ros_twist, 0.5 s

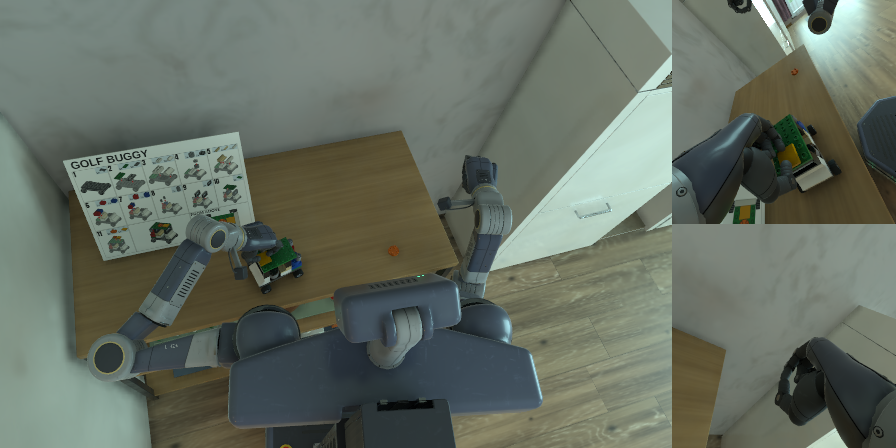R 520 -297 241, 49 -10 -87, 86 -9 50, 0, tips 17 40 106, 19 51 107, 7 44 67, -10 42 60, -22 40 55. L 349 229 124, -1 0 -100, -45 89 0, 6, tips 17 -31 107, 18 -61 108, 6 -44 74, -10 -40 66, -21 -40 59. Base. Camera -162 173 1268, 46 -11 -88, -6 -99 9

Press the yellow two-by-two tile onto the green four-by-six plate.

right_twist: {linear: {x: 0.000, y: 0.000, z: 0.000}, angular: {x: 0.00, y: 0.00, z: 0.00}}
right_gripper: {position: 0.000}
right_thumb: {thumb_x: 0.000, thumb_y: 0.000, thumb_z: 0.000}
right_index: {index_x: 0.000, index_y: 0.000, index_z: 0.000}
right_middle: {middle_x: 0.000, middle_y: 0.000, middle_z: 0.000}
right_ring: {ring_x: 0.000, ring_y: 0.000, ring_z: 0.000}
right_little: {little_x: 0.000, little_y: 0.000, little_z: 0.000}
left_twist: {linear: {x: 0.000, y: 0.000, z: -0.017}, angular: {x: 0.00, y: -0.02, z: 0.00}}
left_gripper: {position: 0.004}
left_thumb: {thumb_x: 0.001, thumb_y: -0.001, thumb_z: -0.001}
left_index: {index_x: 0.000, index_y: 0.002, index_z: -0.001}
left_middle: {middle_x: 0.000, middle_y: 0.000, middle_z: 0.000}
left_ring: {ring_x: 0.000, ring_y: -0.001, ring_z: 0.001}
left_little: {little_x: 0.000, little_y: 0.000, little_z: 0.000}
cmd_vel: {linear: {x: 0.000, y: 0.000}, angular: {z: 0.000}}
